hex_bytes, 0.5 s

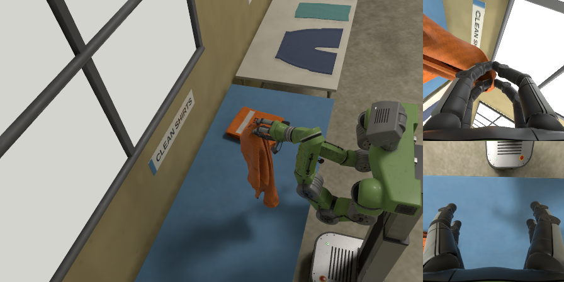R 302 1691 1155, 0 100 0, -31 0 -95, 126, tips 18 -74 147, 18 74 147, -18 74 147, -18 -74 147. L 43 1103 985, -74 33 58, -46 -89 -8, 0, tips 18 3 146, 18 -6 148, -18 -7 145, -18 6 145. Base. Camera 2710, -10 76 64, 99 13 0

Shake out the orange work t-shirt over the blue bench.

8048007FE8008008000008008008008008008008008008008008008006D5B146C5800800800FFF800800800800800800800800800800800800800800800
